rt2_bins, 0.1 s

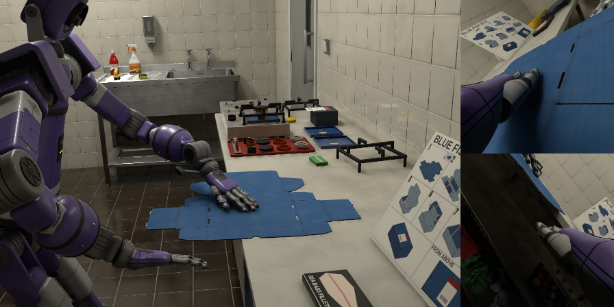R 323 -274 782, 33 -14 -93, 89 38 26, 29, tips 55 104 75, 27 144 97, 5 153 102, -18 145 97. L 492 60 823, 17 -13 -98, -60 78 -20, 33, tips 56 -104 74, 27 -147 93, 4 -158 96, -18 -147 95. Base. Camera 413 -1324 1420, 7 96 -28, 100 -8 -4

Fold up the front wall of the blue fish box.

0 128 128 128 128 128 128 178 128 128 128 128 128 128 128 128 128 128 128 128 128 128 128 128 128 128 176 128 128 128 128 128 129 128 129 129 128 128 128 128 128 128
